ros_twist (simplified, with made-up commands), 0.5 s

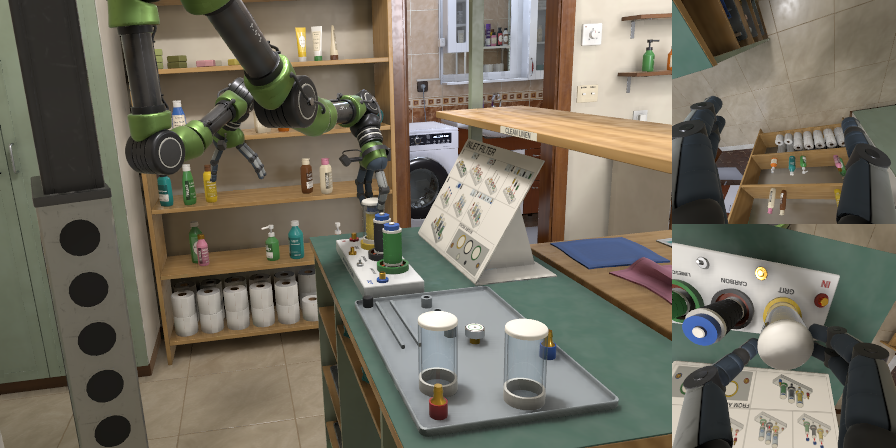R 566 74 1006, 0 5 -100, 6 100 5, 51, tips 0 -34 145, 12 35 146, -12 34 146. L 344 462 1051, 17 10 -98, -78 62 -7, 126, tips 0 75 145, 12 -74 147, -12 -74 147. Base. Camera -161 -1171 1345, 43 86 -26, 89 -46 -5

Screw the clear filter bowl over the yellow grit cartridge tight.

right_twist: {linear: {x: 0.002, y: 0.002, z: 0.001}, angular: {x: 0.02, y: 0.01, z: 0.98}}
right_gripper: {position: 0.057}
right_thumb: {thumb_x: 0.000, thumb_y: -0.021, thumb_z: 0.004}
right_index: {index_x: 0.000, index_y: 0.018, index_z: 0.002}
right_middle: {middle_x: 0.000, middle_y: 0.018, middle_z: 0.002}
left_twist: {linear: {x: 0.000, y: 0.000, z: 0.000}, angular: {x: 0.00, y: 0.00, z: 0.00}}
left_gripper: {position: 0.126}
left_thumb: {thumb_x: 0.000, thumb_y: 0.000, thumb_z: 0.000}
left_index: {index_x: 0.000, index_y: 0.000, index_z: 0.000}
left_middle: {middle_x: 0.000, middle_y: 0.000, middle_z: 0.000}
cmd_vel: {linear: {x: 0.000, y: 0.000}, angular: {z: 0.000}}
